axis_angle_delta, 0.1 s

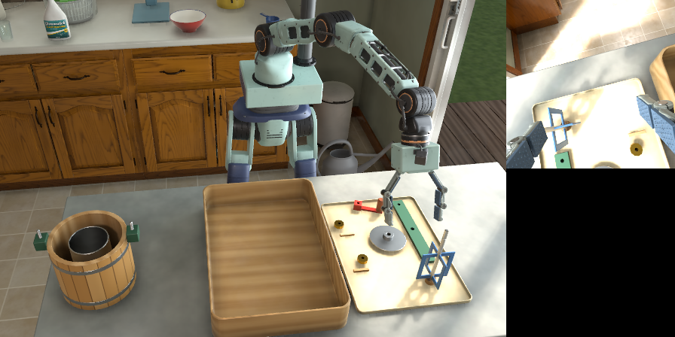R 787 220 248, 42 0 -91, 0 -100 0, 112. Base. Camera 1633 -285 1092, -79 11 -61, 13 99 0

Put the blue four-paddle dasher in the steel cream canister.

position: 0.0 0.0 0.0
base: 0.0 2.7 0.0
